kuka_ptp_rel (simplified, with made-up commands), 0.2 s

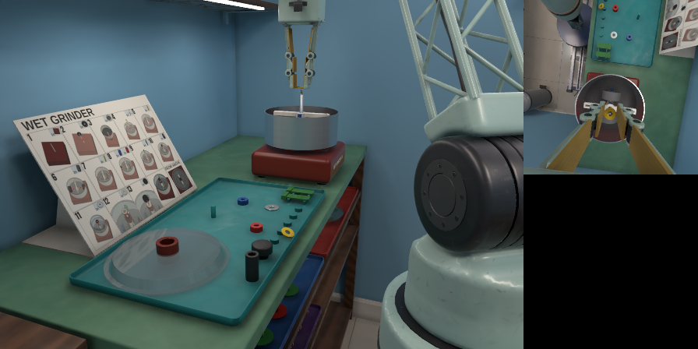R joints 56 29 84 0 68 33, 482 -666 293, 0 1 -100, 100 1 0, 29. Torso joints 22. Base. Camera 114 549 408, 36 -88 -31, -93 -38 0

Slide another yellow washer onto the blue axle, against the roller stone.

PTP_REL {A1 0.04, A2 0.69, A3 1.51, A4 0.00, A5 -2.20, A6 -0.03}
GRIP(27.1)
